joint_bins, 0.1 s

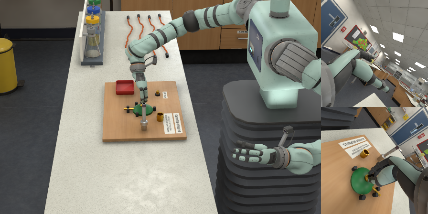R joints 50 51 -57 80 125 -74 -50, 467 -190 69, 0 0 -100, -8 100 0, 5, tips 13 31 104, 21 47 105, 6 49 106. L joints -54 28 30 129 37 25 77, 233 485 292, 92 -36 11, -32 -90 -30, 81, tips 13 10 103, 18 -89 104, 3 -89 105. Torso joints 324. Base. Camera 556 1698 1145, -7 -86 -51, -100 8 1

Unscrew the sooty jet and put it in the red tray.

138 116 124 108 143 93 106 0 128 128 128 128 128 128 128 128 128 128 128 128 128 128 128 128 255 128 128 128 128 128 128 128 128 128 128 128 128 128
